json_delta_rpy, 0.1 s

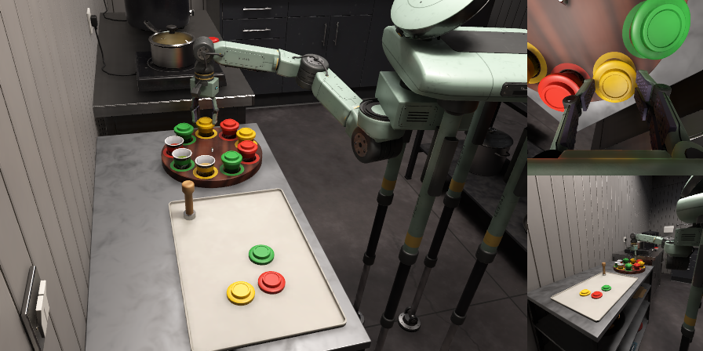R 739 -328 896, 0 0 -100, 94 -34 0, 57. Base. Camera 626 1120 1657, -6 -82 -57, -100 4 5

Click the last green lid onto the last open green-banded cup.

{"arm": {"position": {"x": -1.7, "y": 3.9, "z": 7.7}}}
